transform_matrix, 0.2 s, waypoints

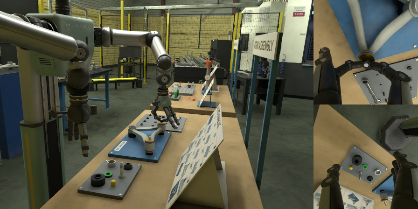R 374 -371 149, -1 0 -100, -71 71 1, 126, tips 0 -75 145, 23 74 147, 0 74 147, -23 74 147. L 513 178 81, 1 -2 -100, -94 33 -1, 14, tips 0 18 129, 23 -89 140, 0 -14 130, -23 -89 140. Base. Camera 857 -1073 499, -28 93 -24, 96 29 3
right matrix: -0.708 -0.707 -0.008 0.374 -0.707 0.708 0.003 -0.371 0.003 0.007 -1.000 0.149; gripper: 0.126; thumb: 0.000 -0.075 0.145; index: 0.023 0.074 0.147; middle: 0.000 0.074 0.147; ring: -0.023 0.074 0.147
left matrix: -0.327 -0.945 0.006 0.513 -0.945 0.327 -0.020 0.178 0.017 -0.012 -1.000 0.081; gripper: 0.014; thumb: 0.000 0.018 0.129; index: 0.023 -0.089 0.140; middle: 0.000 -0.014 0.130; ring: -0.023 -0.089 0.140
base: 0.000 0.000 0.000

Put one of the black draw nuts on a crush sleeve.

right matrix: -0.708 -0.707 -0.007 0.374 -0.707 0.708 0.002 -0.371 0.003 0.006 -1.000 0.149
left matrix: -0.471 -0.882 0.006 0.512 -0.882 0.471 -0.027 0.177 0.021 -0.018 -1.000 0.080; gripper: 0.000; thumb: 0.000 0.014 0.127; middle: 0.000 -0.006 0.125
